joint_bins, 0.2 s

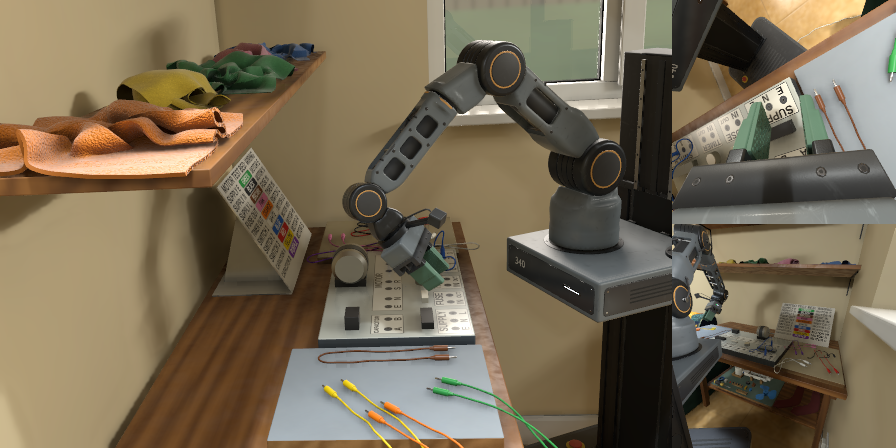R joints -2 40 94 17 83 41, 444 70 164, -59 26 -76, 64 73 -25, 34. Torso joints 498. Base. Camera 1025 1191 676, -32 -90 -31, -93 35 -6

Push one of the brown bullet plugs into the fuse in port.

122 148 105 139 145 110 91 128 128 128 128
